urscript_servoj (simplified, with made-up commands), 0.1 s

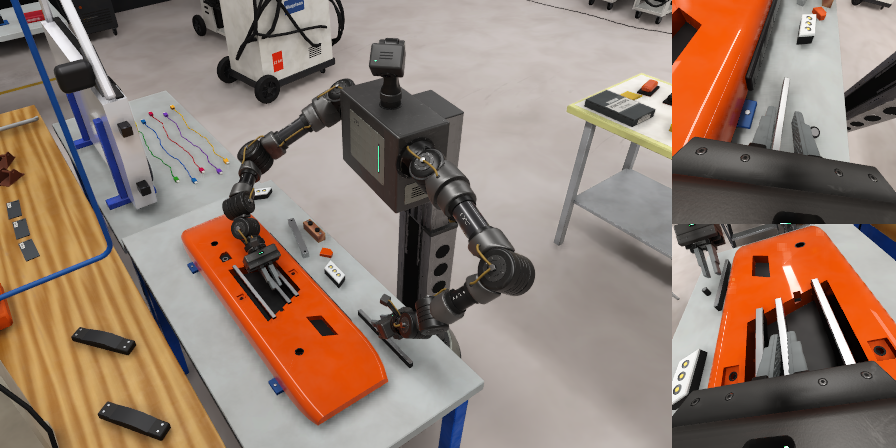R joints 60 17 -81 80 -41 12 -136, 508 78 79, -11 83 -54, 99 13 1, 11. L joints 56 85 -109 116 -18 22 -152, 283 345 51, 10 -77 -63, -99 -13 0, 24. Torso joints 811. Base. Camera 850 1315 1344, -32 -71 -63, -89 45 -4
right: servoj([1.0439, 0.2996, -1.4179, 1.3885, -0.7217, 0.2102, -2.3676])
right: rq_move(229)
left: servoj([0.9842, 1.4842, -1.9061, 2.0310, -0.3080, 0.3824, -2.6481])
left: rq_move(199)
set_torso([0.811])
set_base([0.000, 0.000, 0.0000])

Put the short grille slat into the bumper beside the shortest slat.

right: servoj([1.0437, 0.3017, -1.4182, 1.3917, -0.7216, 0.2087, -2.3677])
right: rq_move(199)
set_base([0.000, 0.000, -0.0001])
